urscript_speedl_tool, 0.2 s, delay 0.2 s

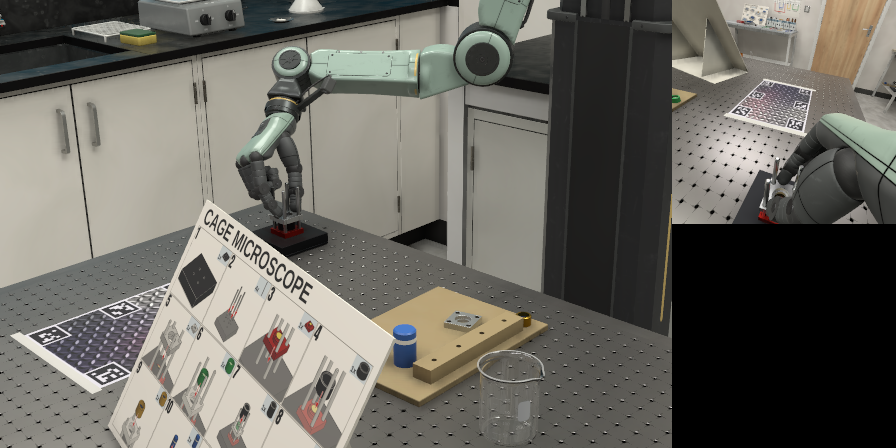R -106 587 1642, 29 89 -35, -77 0 -64, 7, tips 20 38 149, 21 77 150, 8 53 81, -13 50 73. Camera 660, -1 36 93, 100 3 0

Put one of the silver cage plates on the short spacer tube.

speedl(in_tool([0.000, 0.000, 0.000, 0.00, 0.00, 0.00]), a=5)
rq_move(227)
set_thumb([0.000, -0.036, 0.004])
set_index([0.000, 0.023, 0.002])
set_middle([0.000, 0.001, 0.020])
set_ring([0.000, -0.003, 0.023])
